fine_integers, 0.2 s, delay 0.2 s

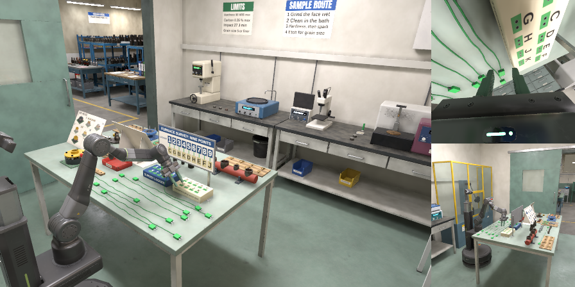R 653 -197 108, 18 -57 -80, 94 -15 32, 34. Base. Camera -378 -1280 948, 73 58 -36, 63 -77 4
65259,-19709,10799,20001,15428,-2907,3389,0,0,0

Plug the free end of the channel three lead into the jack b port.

64248,-26890,9142,15612,17520,-6030,3389,-1,4,0
